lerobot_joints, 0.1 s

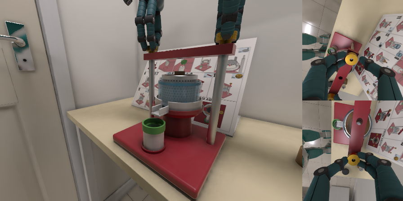R joints 151 35 -92 91 124 -83 79, 421 70 235, 0 -1 -100, 100 7 0, 20, tips 0 -18 145, 12 19 146, -12 18 146. L joints 128 84 -73 113 -67 100 74, 449 240 235, -1 1 -100, 97 25 0, 32, tips 0 25 145, 12 -24 146, -12 -24 147. Torso joints 363. Base. Head 34 15. Camera 170 52 174, 80 55 -26, 56 -83 0
{"right_j1.pos": 151.1, "right_j2.pos": 35.1, "right_j3.pos": -92.3, "right_j4.pos": 91.0, "right_j5.pos": 124.4, "right_j6.pos": -83.1, "right_j7.pos": 78.6, "right_grip.pos": 15, "right_thumb_x.pos": 0.0, "right_thumb_y.pos": -18.3, "right_thumb_z.pos": 145.2, "right_index_x.pos": 11.5, "right_index_y.pos": 18.8, "right_index_z.pos": 146.2, "right_middle_x.pos": -11.5, "right_middle_y.pos": 17.9, "right_middle_z.pos": 146.2, "left_j1.pos": 127.6, "left_j2.pos": 84.1, "left_j3.pos": -73.4, "left_j4.pos": 112.8, "left_j5.pos": -67.1, "left_j6.pos": 99.7, "left_j7.pos": 74.1, "left_grip.pos": 26, "left_thumb_x.pos": 0.0, "left_thumb_y.pos": 25.0, "left_thumb_z.pos": 145.1, "left_index_x.pos": 11.5, "left_index_y.pos": -24.1, "left_index_z.pos": 146.3, "left_middle_x.pos": -11.5, "left_middle_y.pos": -24.5, "left_middle_z.pos": 146.6, "t1.pos": 363.4, "forward.pos": 0.0, "left.pos": 0.0, "turn_left.pos": 0.0, "pan.pos": 34.4, "tilt.pos": 15.0}

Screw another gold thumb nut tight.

{"right_j1.pos": 154.8, "right_j2.pos": 34.7, "right_j3.pos": -97.5, "right_j4.pos": 91.0, "right_j5.pos": 128.3, "right_j6.pos": -79.3, "right_j7.pos": 105.4, "right_grip.pos": 4, "right_thumb_x.pos": 0.0, "right_thumb_y.pos": 5.5, "right_thumb_z.pos": 134.3, "right_index_x.pos": 11.5, "right_index_y.pos": 0.6, "right_index_z.pos": 139.7, "right_middle_x.pos": -11.5, "right_middle_y.pos": 0.5, "right_middle_z.pos": 139.6, "left_j1.pos": 128.9, "left_j2.pos": 84.4, "left_j3.pos": -75.4, "left_j4.pos": 113.0, "left_j5.pos": -66.8, "left_j6.pos": 98.9, "left_j7.pos": 103.2, "left_grip.pos": 25, "left_thumb_x.pos": 0.0, "left_thumb_y.pos": 25.0, "left_thumb_z.pos": 145.1, "left_index_x.pos": 11.5, "left_index_y.pos": -24.4, "left_index_z.pos": 146.3, "left_middle_x.pos": -11.5, "left_middle_y.pos": -24.6, "left_middle_z.pos": 146.5, "t1.pos": 364.0, "forward.pos": 0.0, "left.pos": 0.0, "turn_left.pos": 0.0, "pan.pos": 34.2, "tilt.pos": 15.0}
